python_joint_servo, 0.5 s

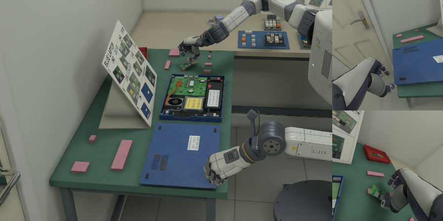R joints 109 81 -122 117 31 -78 101, 519 -495 42, 21 -19 -96, 60 -75 28, 13, tips 17 27 106, 18 67 108, 7 43 74, -10 40 66, -21 39 60. L joints 67 72 -65 95 84 -48 27, 609 367 72, 8 -34 -94, -100 -1 -8, 16, tips 15 -25 124, 15 -69 125, 6 -43 74, -10 -40 66, -21 -39 59. Torso joints 560. Base. Camera 896 1365 929, -12 -84 -52, -99 17 -4
right.servo_j([1.896, 1.407, -2.128, 2.049, 0.549, -1.365, 1.763])
right.gripper.move(0.013)
right.move_thumb(0.017, 0.027, 0.106)
right.move_index(0.018, 0.067, 0.108)
right.move_middle(0.007, 0.043, 0.074)
right.move_ring(-0.010, 0.040, 0.066)
right.move_little(-0.021, 0.039, 0.060)
left.servo_j([1.176, 1.262, -1.136, 1.661, 1.473, -0.841, 0.477])
left.gripper.move(0.016)
left.move_thumb(0.015, -0.025, 0.124)
left.move_index(0.015, -0.069, 0.125)
left.move_middle(0.006, -0.043, 0.074)
left.move_ring(-0.010, -0.040, 0.066)
left.move_little(-0.021, -0.039, 0.059)
torso.move(0.560)
base.move(0.000, 0.000, 0.000)

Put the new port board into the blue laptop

right.servo_j([1.857, 1.387, -2.157, 2.066, 0.520, -1.392, 1.833])
right.move_thumb(0.017, 0.026, 0.106)
left.gripper.move(0.017)
left.move_middle(0.006, -0.043, 0.073)
left.move_little(-0.022, -0.039, 0.059)
